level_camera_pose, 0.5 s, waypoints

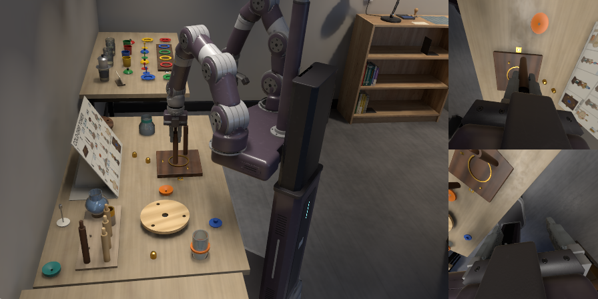R 59 811 1713, 0 100 0, 46 0 89, 94. L -152 908 1553, -1 100 -2, -100 -1 -5, 21. Base. Camera 1103, 3 52 85, 100 -6 0
R515703678500600500546500589094 L462727638499600498400499495021 B500500500

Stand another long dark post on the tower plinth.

R515703678500600500545500589094 L475732648500600499401500487012
